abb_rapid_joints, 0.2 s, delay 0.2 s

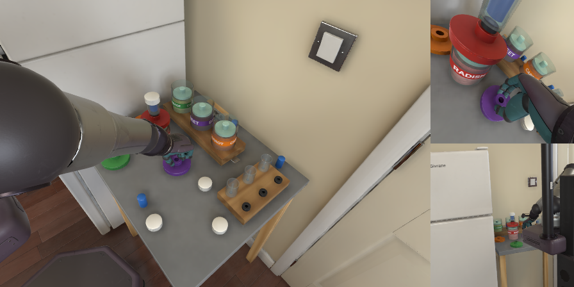R joints 65 60 49 116 46 -23 -92, 506 -138 31, 0 0 -100, 100 -4 0, 22, tips 15 29 124, 24 66 125, 5 66 125, -10 40 61, -21 39 55. Torso joints 702. Camera 171 -468 630, 58 34 -74, 57 -82 7
MoveAbsJ [64.9,59.7,48.9,115.9,45.7,-22.6,-91.7], vmax, fine, tool0;
g_MoveTo 21.9;
Set_thumb [15.5,29.2,123.7];
Set_index [23.8,66.5,125.2];
Set_middle [5.0,65.6,124.6];
Set_ring [-9.7,40.0,60.7];
Set_little [-20.6,39.2,54.9];
Set_torso [702.1];

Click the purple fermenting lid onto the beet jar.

MoveAbsJ [63.1,47.3,47.2,117.4,58.3,-15.1,-95.8], vmax, fine, tool0;
g_MoveTo 7.4;
Set_thumb [19.1,61.2,110.1];
Set_index [21.4,48.3,119.1];
Set_middle [5.7,50.7,118.2];
Set_ring [-9.7,41.0,57.3];
Set_little [-20.7,39.3,52.5];
